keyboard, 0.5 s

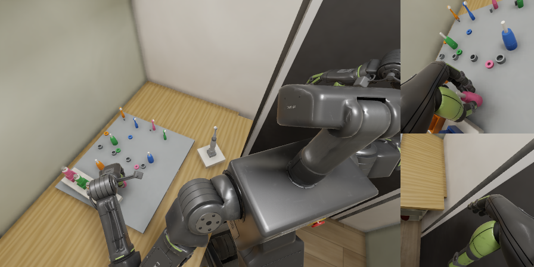R 460 497 536, 0 100 1, -57 0 82, 96, tips 15 -12 123, 21 106 124, 4 106 125, -13 107 122, -28 104 102. L -281 787 321, 1 100 0, 36 -1 -93, 15, tips 15 -31 124, 24 -59 125, 6 -62 125, -10 -40 64, -21 -39 57. Base. Camera 848, 4 81 58, 100 -5 0

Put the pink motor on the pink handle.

L> a37 r92 w3 q24 x15 thumb 1 -5 -2 index -1 3 -1 middle 0 4 -1 ring 0 0 -4 little 0 0 -3
